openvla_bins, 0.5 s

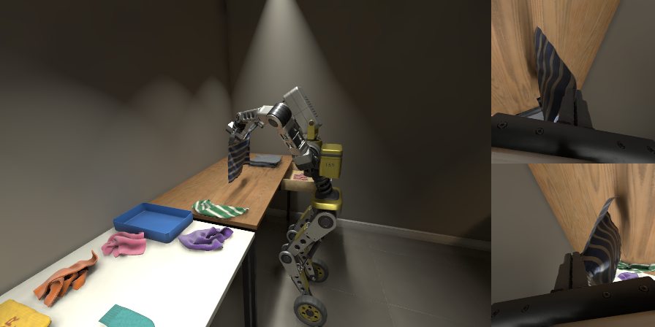R 34 -254 1582, -67 73 12, 70 68 -22, 2. L -90 -131 1254, -37 55 75, -78 -63 8, 2. Base. Camera 1430, -3 -96 -29

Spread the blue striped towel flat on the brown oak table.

125 135 130 127 130 130 1 121 123 126 121 124 133 0 128 128 128
